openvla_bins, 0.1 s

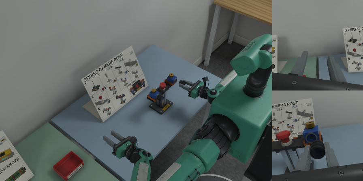R 280 -41 1825, -75 -36 55, 65 -57 51, 29. L -126 215 1434, -76 -46 46, 63 -33 70, 44. Base. Camera 1444, 0 -70 -71

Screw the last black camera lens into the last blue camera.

127 129 125 131 125 132 45 128 128 128 128 128 128 102 128 128 128
